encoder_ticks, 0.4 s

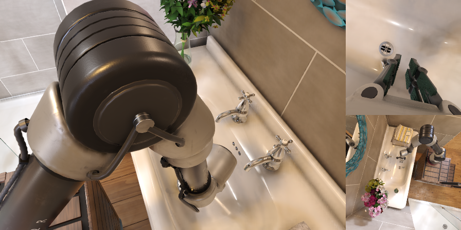R joints -4 33 135 -119 -10 -59, 724 25 791, 10 16 -98, 6 -99 -16, 23. Camera 516 -232 1522, 22 61 -76, 94 -33 1
2002,2429,3583,692,1931,1377,23

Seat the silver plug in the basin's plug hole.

2070,2500,3553,725,1710,1158,32
